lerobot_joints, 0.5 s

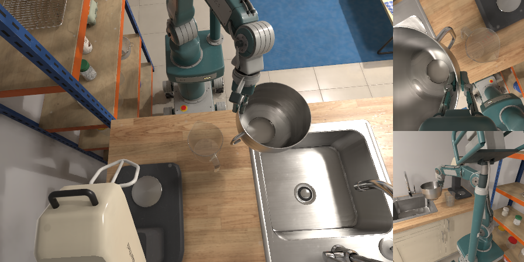R joints -24 8 88 -18 66 -127, 512 160 1179, 40 -13 -91, -40 -92 -4, 7. Base. Camera 793 57 1775, -35 -4 -93, 8 99 -7
{"j1.pos": -24.2, "j2.pos": 8.2, "j3.pos": 88.0, "j4.pos": -18.1, "j5.pos": 65.8, "j6.pos": -127.1, "grip.pos": 9, "forward.pos": 0.0, "left.pos": 0.0, "turn_left.pos": 0.0}

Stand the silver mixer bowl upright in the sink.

{"j1.pos": -26.9, "j2.pos": 22.4, "j3.pos": 81.1, "j4.pos": -17.3, "j5.pos": 56.7, "j6.pos": -129.5, "grip.pos": 1, "forward.pos": 0.0, "left.pos": -0.1, "turn_left.pos": 0.0}
